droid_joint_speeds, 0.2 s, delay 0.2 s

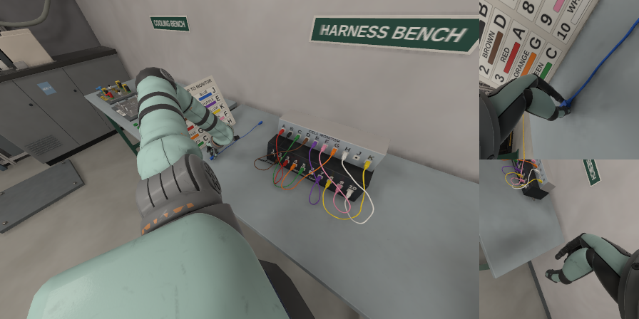R joints 36 76 11 115 127 -114 27, 420 -352 353, 17 -18 -97, 72 70 0, 15, tips 13 20 104, 13 59 105, 5 36 62. L joints 21 106 -72 102 85 -73 151, 184 653 15, -16 -5 -99, 33 -94 0, 1, tips 13 -28 105, 13 -47 106, 5 -36 56. Torso joints 297. Base. Head 62 44. Camera 68 73 576, 28 63 -72, 88 -47 -6

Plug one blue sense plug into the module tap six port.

[0.01, 0.00, -0.01, 0.00, 0.00, 0.00, 0.00, 0.81, 0.000, 0.000, 0.000, 0.000, 0.000, 0.000, 0.000, 0.000, 0.000, 0.02, 0.16, 0.04, 0.09, 0.11, -0.03, -0.07, 1.00, 0.000, 0.019, 0.005, -0.002, -0.020, 0.008, 0.000, -0.005, 0.001, 0.000, 0.000, 0.000, 0.00, 0.00, 0.00]
